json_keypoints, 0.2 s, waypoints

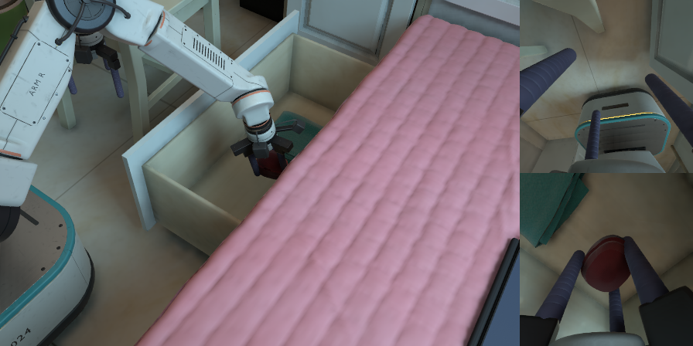R 641 -444 245, 18 -16 -97, -2 -99 16, 65. L 513 -16 385, 0 0 -100, 0 -100 0, 116. Camera -45 -853 1179, 53 35 -77, 57 -82 2
{"right": {"points": [619.3, -425.0, 362.0, 641.8, -401.6, 238.8, 640.4, -485.7, 252.0]}, "left": {"points": [513.3, -16.0, 504.5, 513.2, -83.9, 384.5, 513.2, 52.1, 384.6]}}

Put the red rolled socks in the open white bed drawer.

{"right": {"points": [619.5, -424.6, 312.4, 642.4, -406.0, 190.1, 641.2, -480.6, 201.9]}, "left": {"points": [513.3, -16.0, 504.2, 513.3, -83.9, 384.2, 513.2, 52.1, 384.3]}}
